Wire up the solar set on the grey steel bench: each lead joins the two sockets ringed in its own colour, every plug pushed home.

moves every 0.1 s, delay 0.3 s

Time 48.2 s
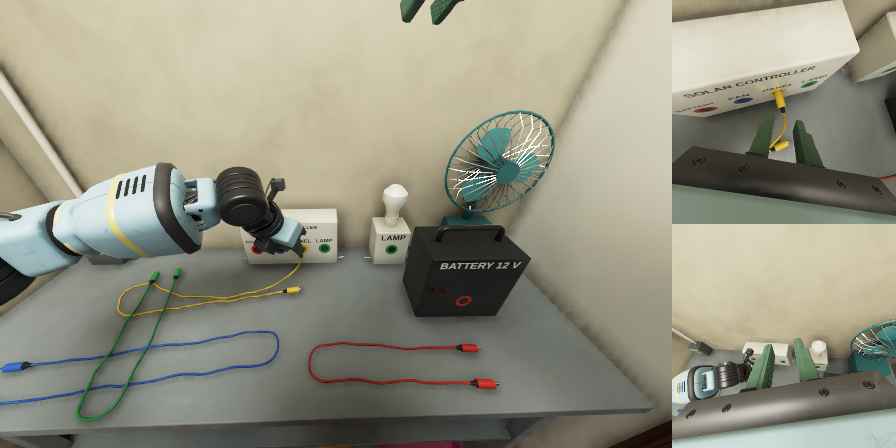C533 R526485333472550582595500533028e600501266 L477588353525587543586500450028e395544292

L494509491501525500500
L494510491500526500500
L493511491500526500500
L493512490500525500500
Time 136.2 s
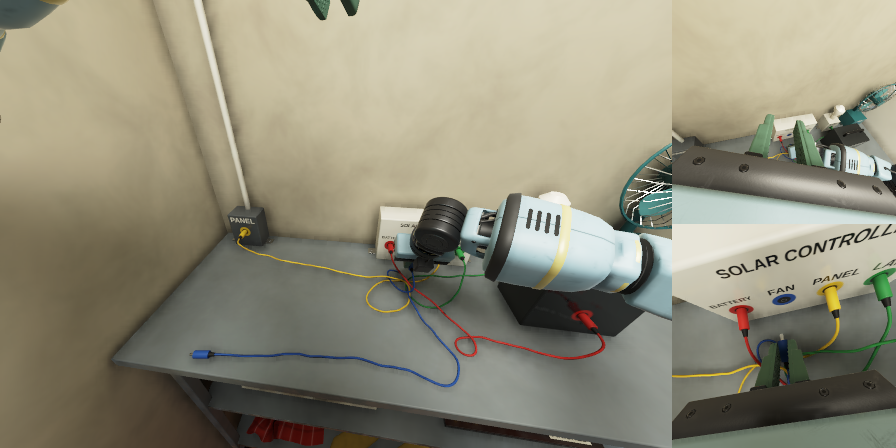C533 R550599358505586550599501488012e605545280 L503485337546548575585499448028e419508291

R505498515
R503499511
R501500507
R501500506e496498502
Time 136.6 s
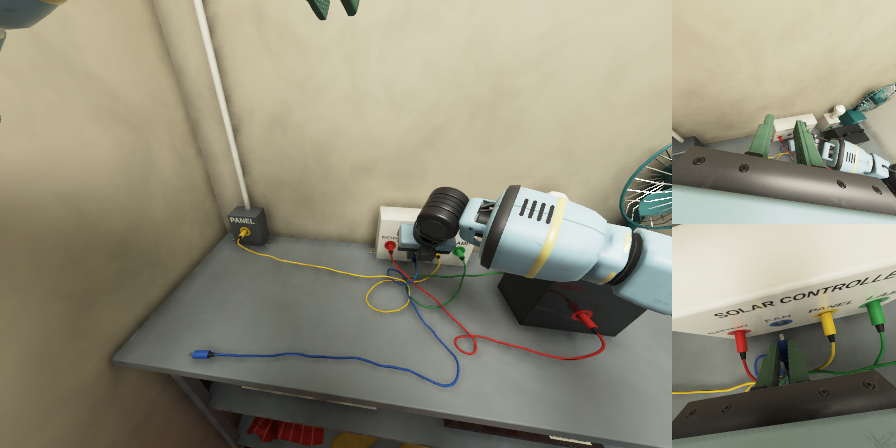C533 R553597364506586550599500488012e603545281 L503485337546548575585499448028e419508291

R501500507e495497502
R501499508
R501499510
R500500512
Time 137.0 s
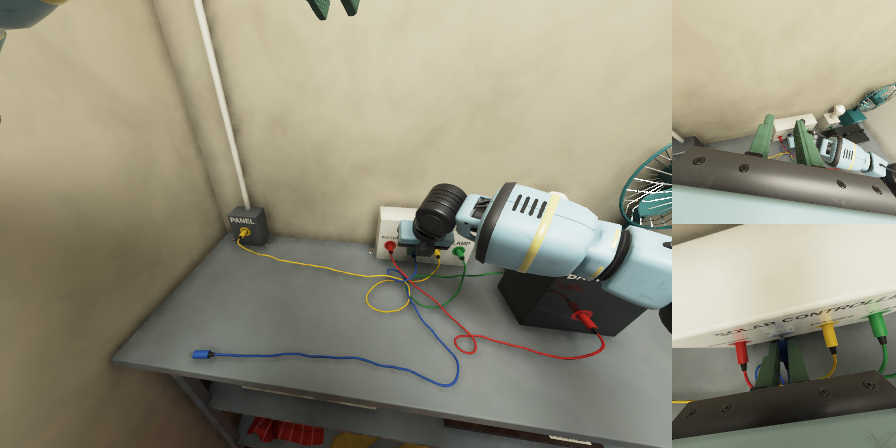C533 R554598368506587549599500488012e600545283 L503485337546548575585499448028e419508292

R501500513
R501500515
R501500514
R501499514
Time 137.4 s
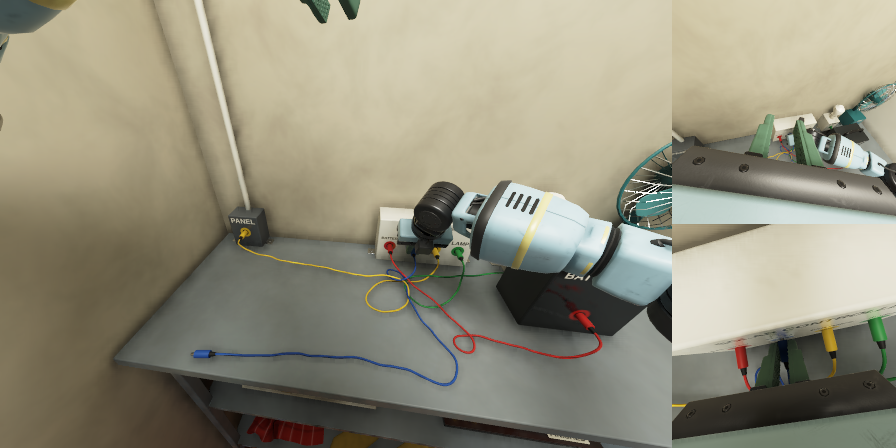C533 R554598370506587548599500488012e598545284 L503485338546548575585499448028e419508292

hold
R500499512
R500499510
R500499509
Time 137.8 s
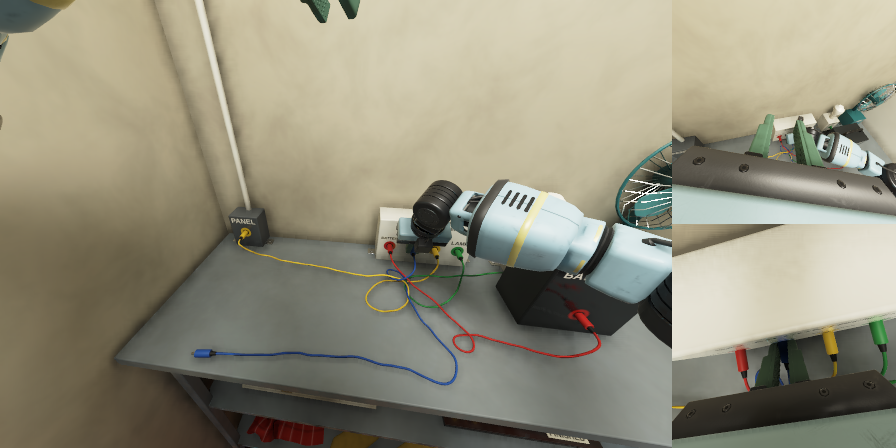C533 R555598371506588547599499488012e597546285 L503485338546548575585499448028e419508293

R500499507
hold
R499499507
hold
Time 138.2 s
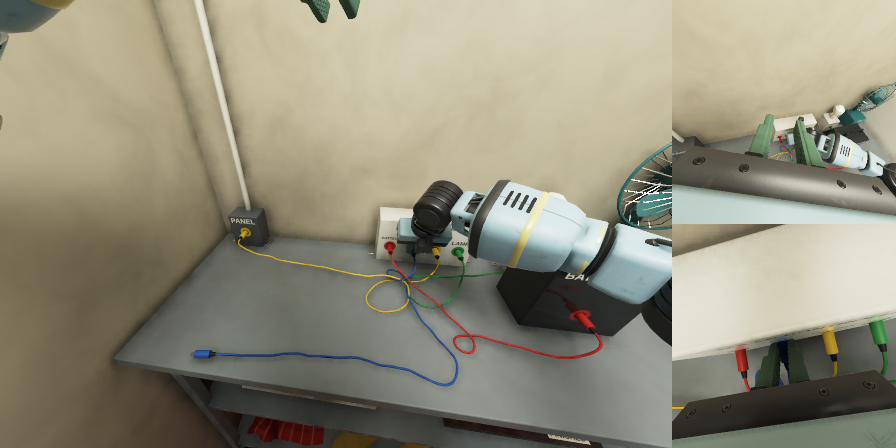C533 R555598370507588548599499488012e598546284 L503485338546548575585499448028e419508292

hold
R499499506502500500516 L503497502499500501500
R499499504 L505495502
R498499503 L505500502499501501500
R495499502 L502507504
R496496500 L499507504
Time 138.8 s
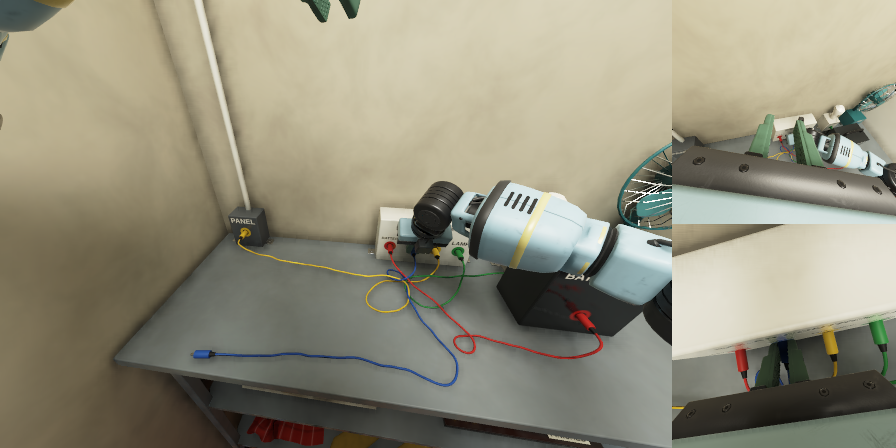C533 R555598370508587548599499487024e598546284 L504484338545549574585500448028e421507292

R497492497 L499503502
R499486492
R498480488501499500500
R491471482501494501500e513484492
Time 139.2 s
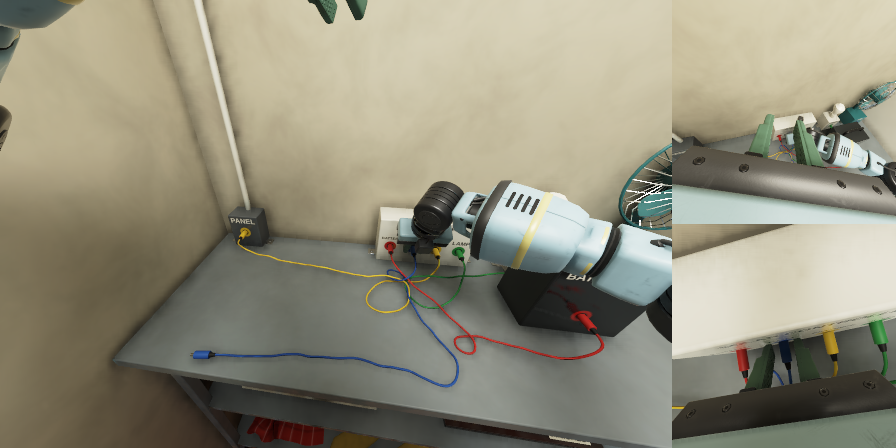C533 R554597369507587549599499488028e599545283 L505486338546550574585500447028e421508292

R481464476502488501500e513479491
R468466473502482500500
R458472472503477500500
R451485471502475501500
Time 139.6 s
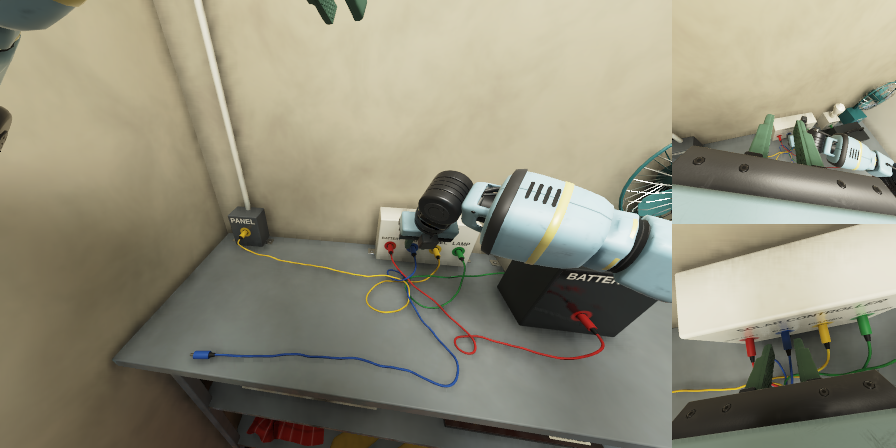C533 R551586363503586551600500494028e604538280 L505485338546550574585500447028e421507292

R448488473503475502500e494496504
R444493473502476502500e489497506
R442497472502476502500e485500508
R440502472502475502500
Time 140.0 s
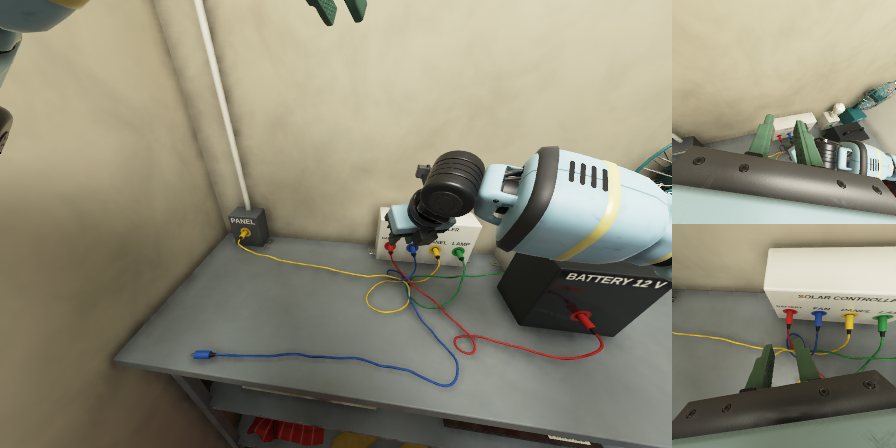C533 R533576351485584553596501527028e604535279 L505486338546550574585500447028e421508292

R440506473503475502500
R441509473503476502500
R441512473502476503500e472511512
R442514473501476503500e471512511
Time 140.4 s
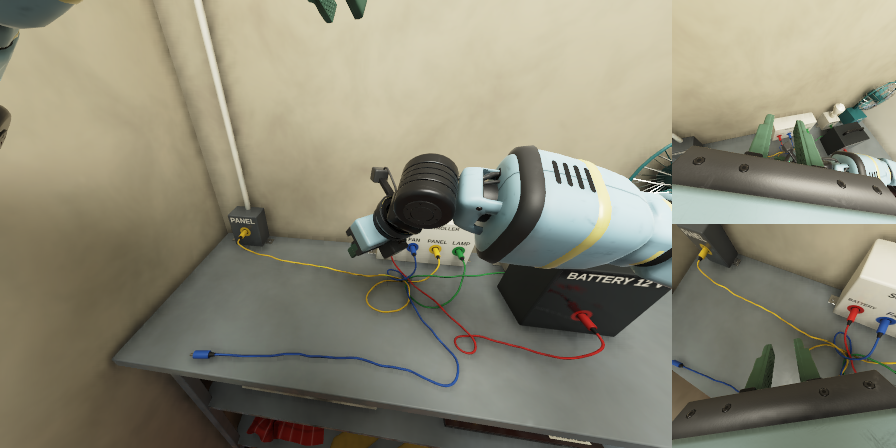C533 R508575339465581547580501559028e596537284 L505486338546550574585500447028e421507292

R444517473501476503500e470516510
R446519474502475504500e468519509
R448521473501475504500
R451524473501476503500
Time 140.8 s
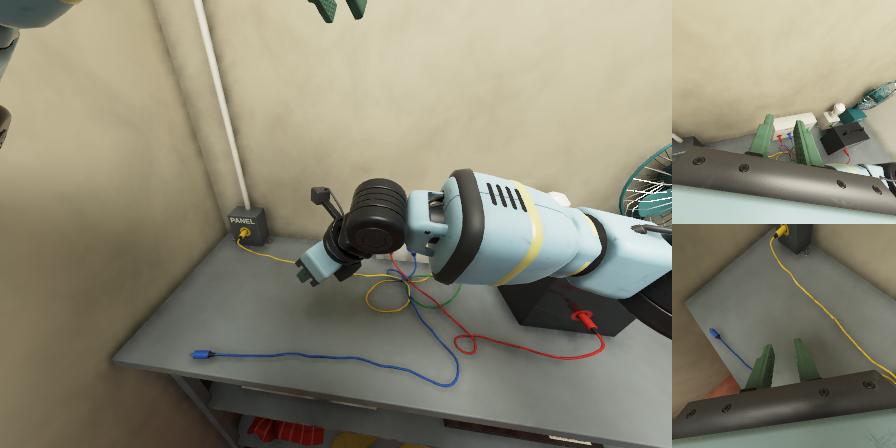C533 R483581327448578533554501584028e583542288 L505486338546550574585500447028e421507292

R454525474501476503500
R460525476501479503500
R467523479500484503500
R476518485500490502500
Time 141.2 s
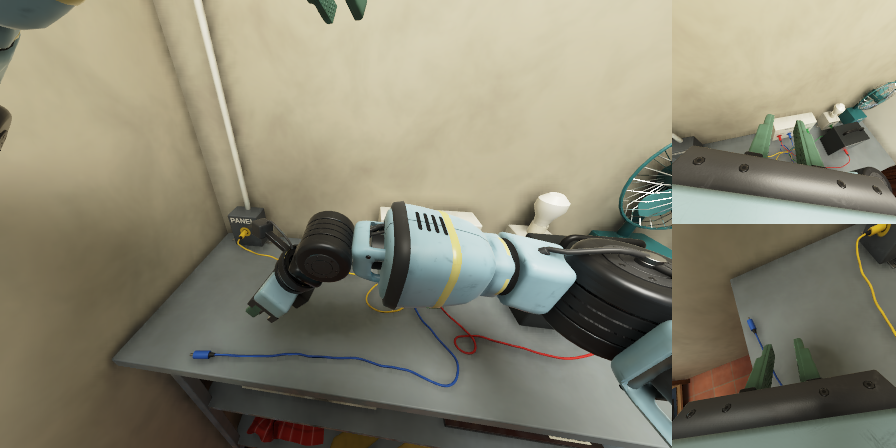C533 R461590315435575513521501598028e569553290 L505486338546550574585500447028e421508292

R485513490
R493507495500499500500
hold
hold
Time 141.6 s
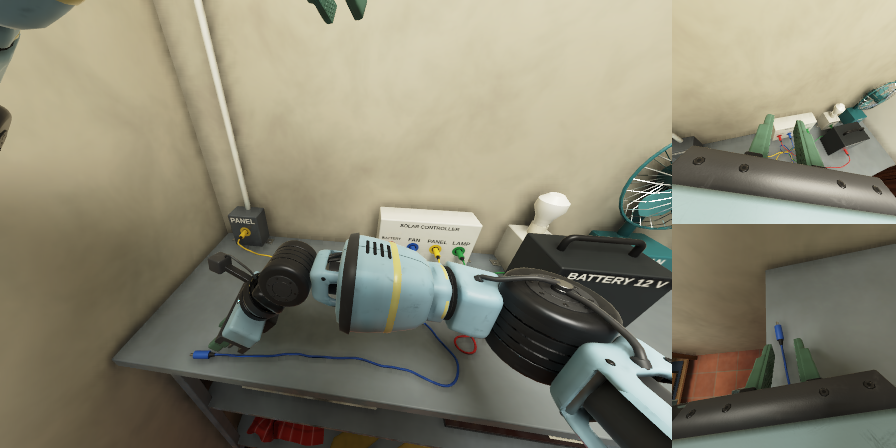C533 R448599307432573500500501600028e560561290 L505486338546550574585500447028e421508292

hold
hold
R499498497501500500500e501495501
R499497495e501493501
R499499498501500499500
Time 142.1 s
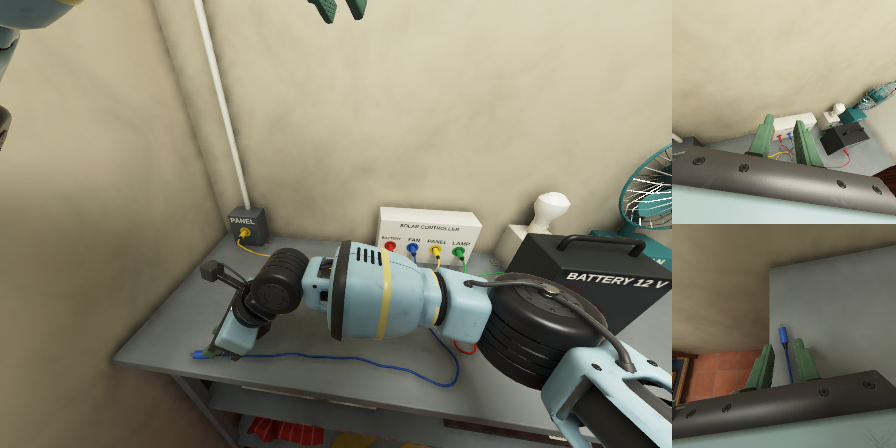C533 R447600306432573499500501600028e559561289 L505486338546550574585500447028e421508292

R500503503
R500504503500500499500
hold
hold
